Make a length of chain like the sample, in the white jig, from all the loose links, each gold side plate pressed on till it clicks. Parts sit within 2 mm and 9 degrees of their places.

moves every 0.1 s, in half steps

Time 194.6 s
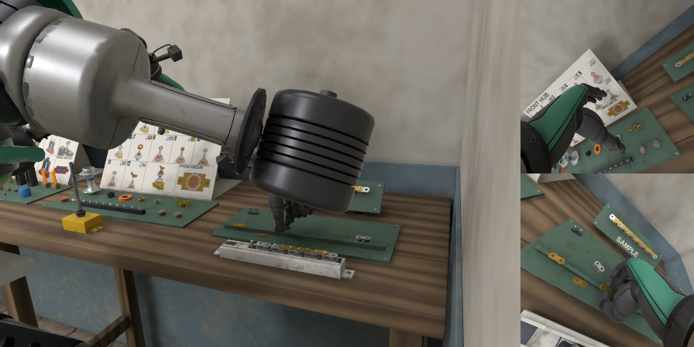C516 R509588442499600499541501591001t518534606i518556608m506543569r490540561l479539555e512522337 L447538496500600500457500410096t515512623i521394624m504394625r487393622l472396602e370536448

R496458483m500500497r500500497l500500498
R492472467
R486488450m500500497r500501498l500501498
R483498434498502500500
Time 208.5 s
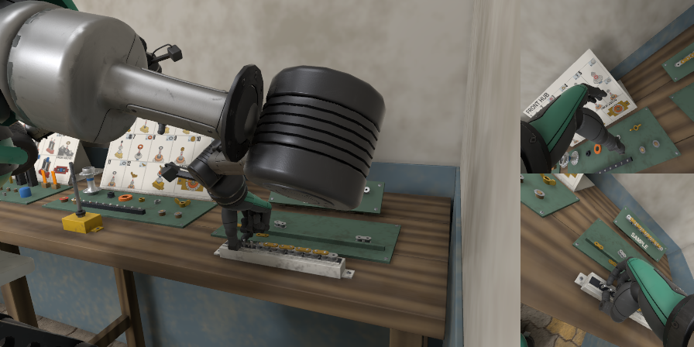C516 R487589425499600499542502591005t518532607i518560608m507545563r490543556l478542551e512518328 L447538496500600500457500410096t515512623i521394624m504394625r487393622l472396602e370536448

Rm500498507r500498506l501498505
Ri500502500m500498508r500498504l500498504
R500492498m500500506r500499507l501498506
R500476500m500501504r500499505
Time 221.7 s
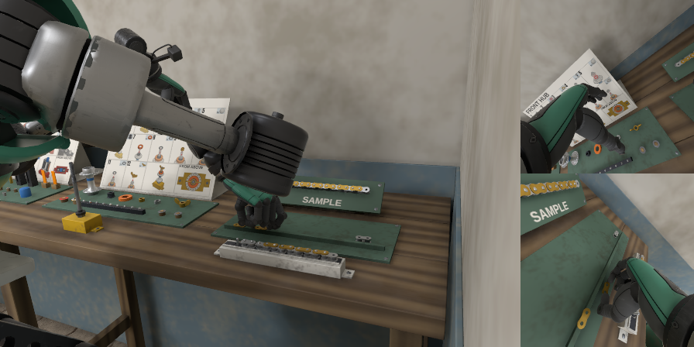C516 R496588444499600499593500462012t517527607i517566608m507543569r490540562l479540556e502530375 L447538496500600500457500410096t515512623i521394624m504394625r487393622l472396602e370536448

R495464457500506500500m500500497r500500497l501501498e531456479
R491476441500508500500e533454472
R490488428500508500500m500500497r500501498l500501498e531462461
R488500424498508500500e525476457
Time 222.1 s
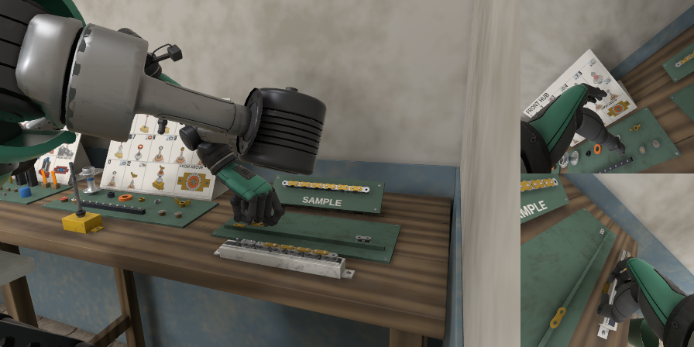C516 R494583433500600500591500458012t517527607i517566608m507543566r490540559l479541553e508523369 L447538496500600500457500410096t515512623i521394624m504394625r487393622l472396602e370536448

R492502431498508500500e519482460
R492504445498508502500m500501499r500501499l500501499e514490467
R494504463
R496504479500504500500
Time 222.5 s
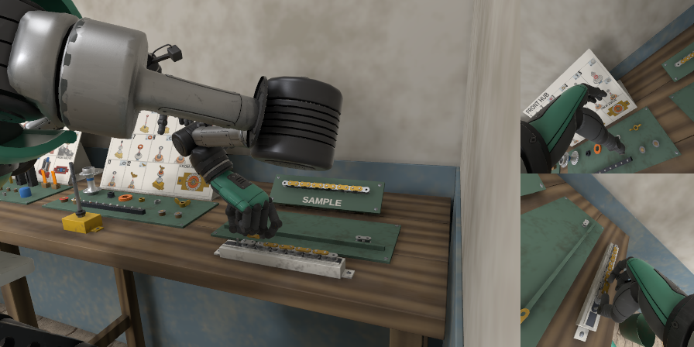C516 R493584421500600499589500454013t517527607i517566608m506544564r490541558l478541552e511520362 L447538496500600500457500410096t515512623i521394624m504394625r487393622l472396602e370536448

Rm500501499r499501499l500500499
hold
hold
R502504504
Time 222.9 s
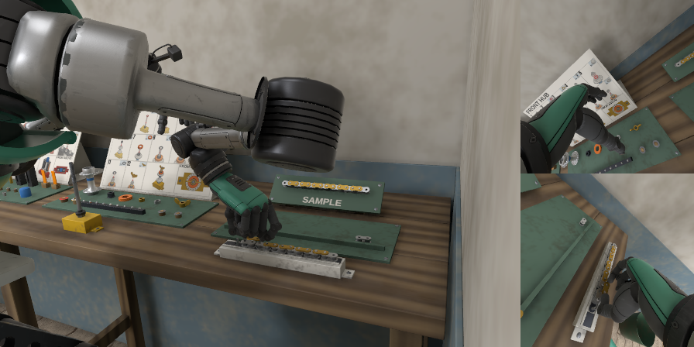C516 R493584420500600499588500453013t517527607i517566608m506545563r490542557l478542551e511520361 L447538496500600500457500410096t515512623i521394624m504394625r487393622l472396602e370536448

R505508507498498502500
R505508507
R502506502500500500500
hold
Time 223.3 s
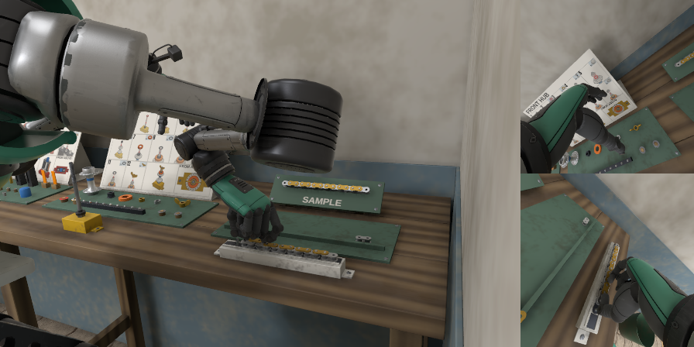C516 R494586421500600499588500453013t517527607i517566608m506545563r490542557l478542551e511521362 L447538496500600500457500410096t515512623i521394624m504394625r487393622l472396602e370536448

R500502498
R500500500
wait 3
Rt500502499i500497499
Rt501500500i500499500
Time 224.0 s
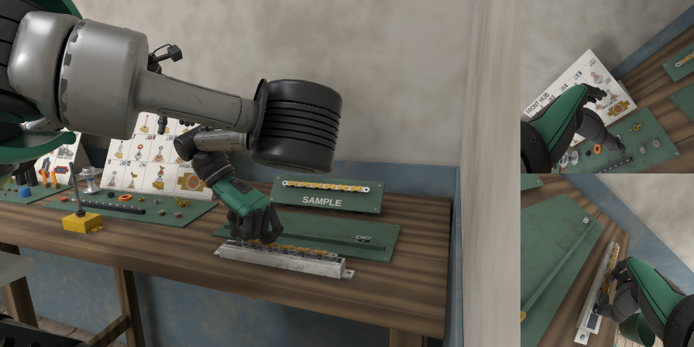C516 R494586421500600499588500453013t517527607i517566608m506545563r490542557l478542551e511521362 L447538496500600500457500410096t515512623i521394624m504394625r487393622l472396602e370536448

Rt500499500i500501500
Rt500498500i500502500
Rt499497500i499503500
Rt499496500i499504500
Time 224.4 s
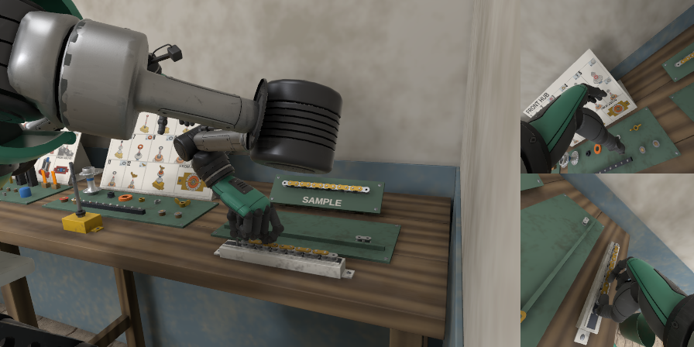C516 R494586421500600499588500453016t517525607i517567608m506545563r490542557l478542551e511521362 L447538496500600500457500410096t515512623i521394624m504394625r487393622l472396602e370536448

Rt499495500i499504500
Ri499504500
hold
Ri500502500
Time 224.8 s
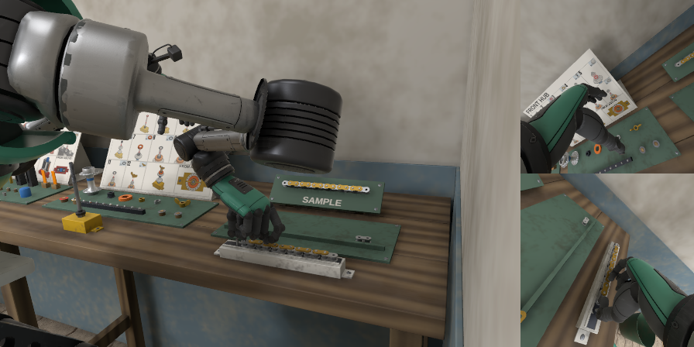C516 R494586421500600499588500453022t516521607i517571607m506545563r490542557l478542551e511521362 L447538496500600500457500410096t515512623i521394624m504394625r487393622l472396602e370536448

R500496500t500501500
R500488500
R500484500500496500500t500502500m500499502r500500502l500500501
R500490498500490500500i500499500m500499505r501498503
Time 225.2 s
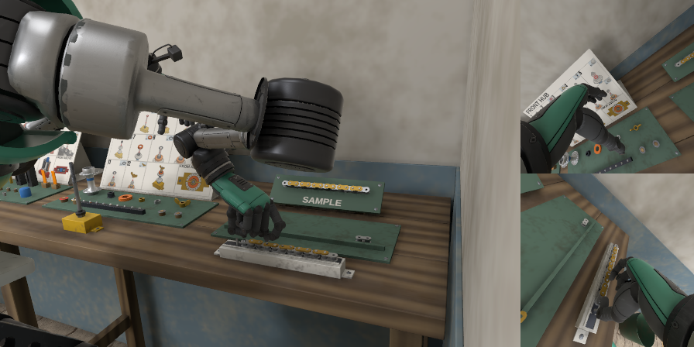C516 R494584422500600499589500454022t516521607i517572607m506545564r490542557l478542551e511520361 L447538496500600500457500410096t515512623i521394624m504394625r487393622l472396602e370536448

R500496498500478500500m500498507r500499506l501498505
R500498500500464500500m500499507r500500504l501499503
R502498500500450500500m500500506r500500503l501497504
R502500498500440500500r500500502l501498503
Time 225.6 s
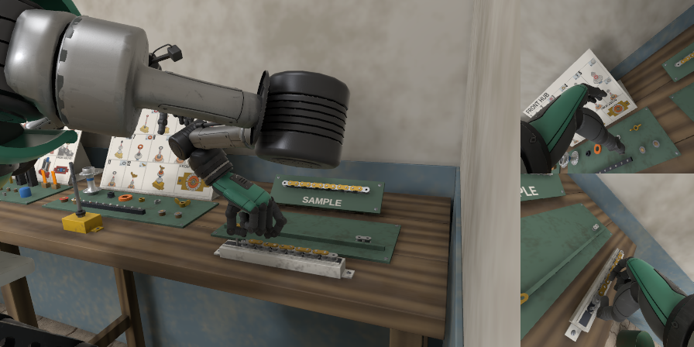C516 R494584421500600499597500475020t516523607i517571607m506543572r490541562l479540556e512518358 L447538496500600500457500410096t515512623i521394624m504394625r487393622l472396602e370536448

R504500498500436500500r500500502e513472453
R502498500500434500500r500500502
R502498500502434500500r500500502l500501501
R502500500502434500500
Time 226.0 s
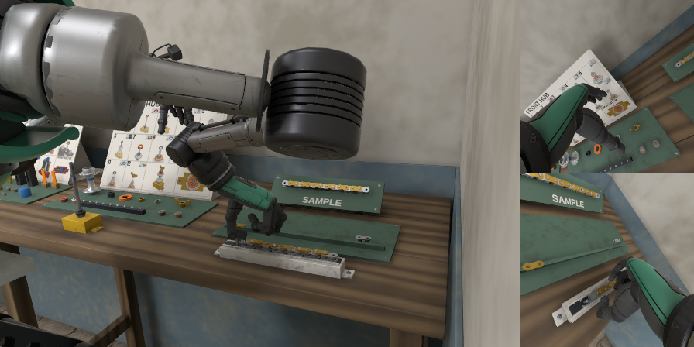C516 R494584421500600498598501521020t516523607i517571607m506544574r490541565l479538558e515513348 L447538496500600500457500410096t515512623i521394624m504394625r487393622l472396602e370536448

R504500498502434500500l500501501
R502498498500434500500
R502498500500434502500l500500501
R502500500500434502500
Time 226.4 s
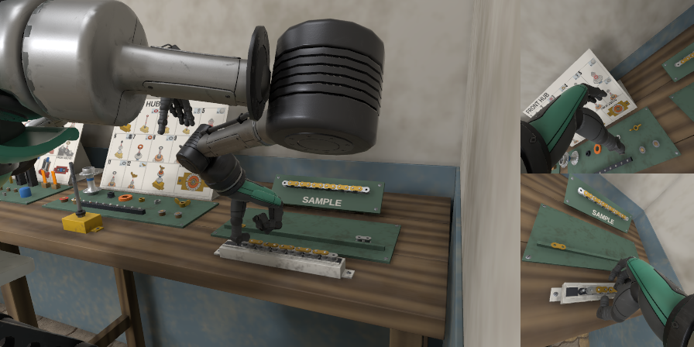C516 R495584421500600498578501562020t516523607i517571607m506544574r490541566l479539559e515508335 L447538496500600500457500410096t515512623i521394624m504394625r487393622l472396602e370536448

R502500500502436500500
R502500500502442500500
R502500500502456502500
R502500500502470502500
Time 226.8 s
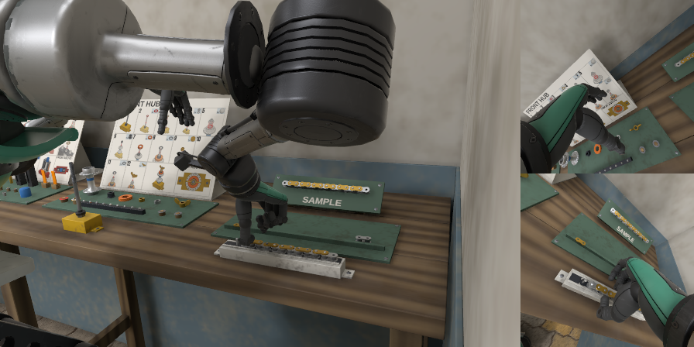C516 R495584422500600499548501588020t516523607i517571607m506544574r490541566l479539560e514504326 L447538496500600500457500410096t515512623i521394624m504394625r487393622l472396602e370536448

R502500500500484500500
R502500500500494500500
hold
R500498500
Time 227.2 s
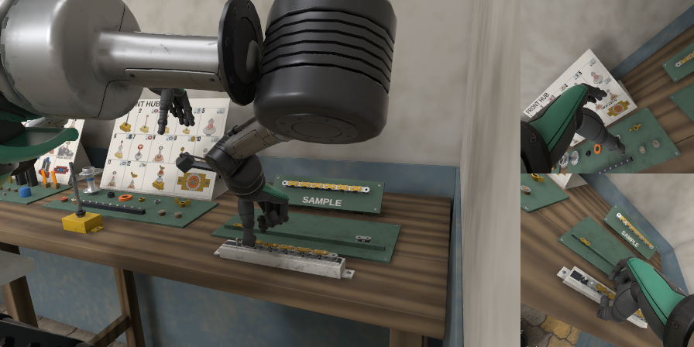C516 R495584422500600499541501591020t516523607i517571607m506544574r490541566l479539560e514504325 L447538496500600500457500410096t515512623i521394624m504394625r487393622l472396602e370536448

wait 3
R498502500t501505499i500495500
R498502500500500502500
R498504500t501504500i501495500
R498502502i501495500
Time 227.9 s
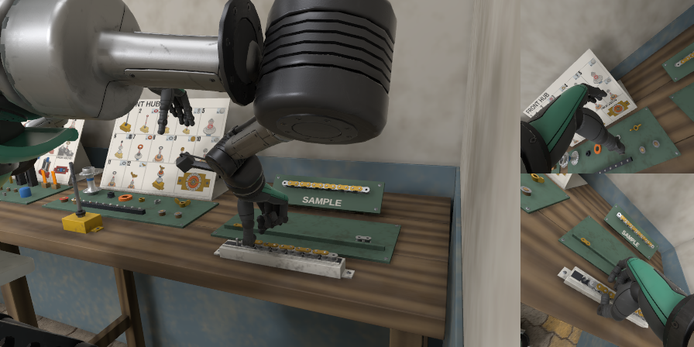C516 R495584422499600499542502591013t517527606i517567608m506544574r490541566l479539560e514504325 L447538496500600500457500410096t515512623i521394624m504394625r487393622l472396602e370536448

Rt500501500i500495500
R498502502t500502500i500495500
R498502500t500503500i500495500
R498502500t500504500i500495500
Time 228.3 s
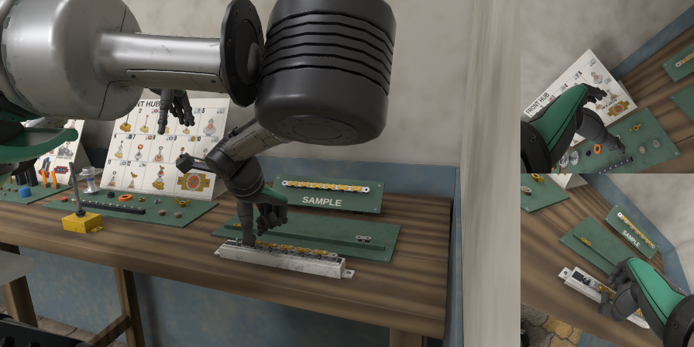C516 R495585422499600499542502591008t517529606i518561608m506544574r490541566l479539560e514504326 L447538496500600500457500410096t515512623i521394624m504394625r487393622l472396602e370536448

R498502500t500504500i500495500
R498502502t500504500i500495500
R498502500t500503500i500495500
R498502500t500503500i500495500
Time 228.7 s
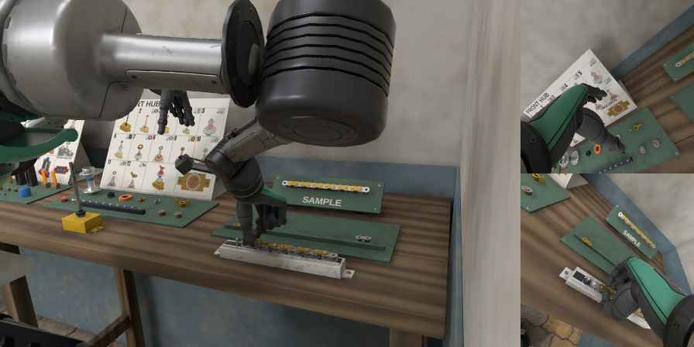C516 R494585422499600499542502591000t517534607i519555608m506543574r490541566l479539560e514504326 L447538496500600500457500410096t515512623i521394624m504394625r487393622l472396602e370536448

R500502500t500503500i500496500
R500504500t500503500
R500510500t500504500
R498518500t500504500
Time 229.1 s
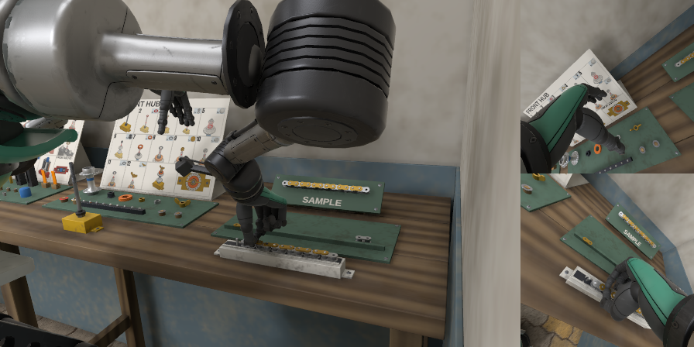C516 R494586422499600499541501591000t517537607i519551608m506543574r490541566l479539560e514505326 L447538496500600500457500410096t515512623i521394624m504394625r487393622l472396602e370536448

R498524498t500504500
R498530496t501500500i500499500
R500530496t501502499i501496499m500500499r500500499l500500498
Rt501505498i501494498m500500497r500500497l501500497
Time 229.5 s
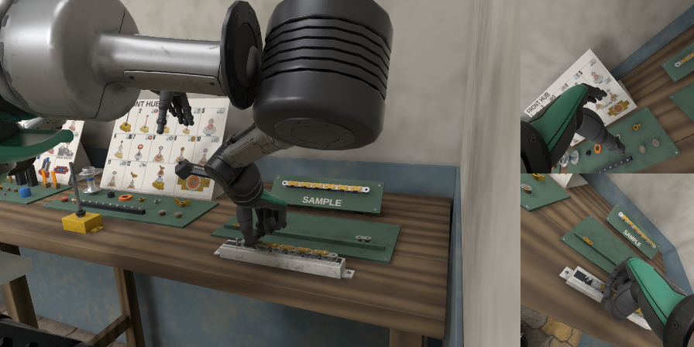C516 R494587423499600500541500591000t517538605i520551606m506543574r490541566l479539559e514505327 L447537495501600500457500410096t515512623i521394624m504394625r487393622l472396602e370536448

R498516496t501506498
R498506496m500500497r500500497l501501497
R498498496m500500497r500500497
R498494496m500500497l500500498
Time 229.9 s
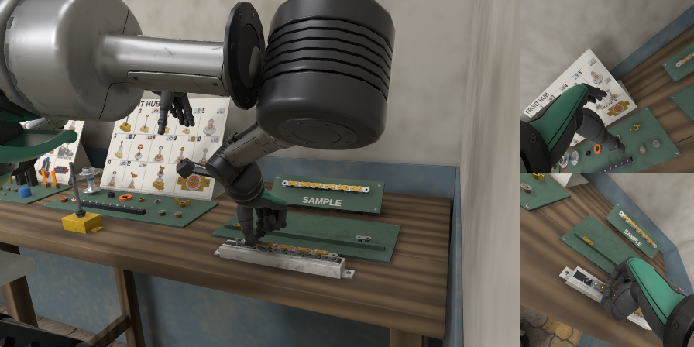C516 R494587423499600499541501591000t517539605i520550606m507544570r490541562l479540556e514505327 L447538496500600500457500410096t515512623i521394624m504394625r487393622l472396602e370536448

Ri501495498m500500497r500500497l500500498
Rt501506497i501495497m500500497l500500498
Rm500500497r500501497l500501498
Rm500500497r500501497l500501498
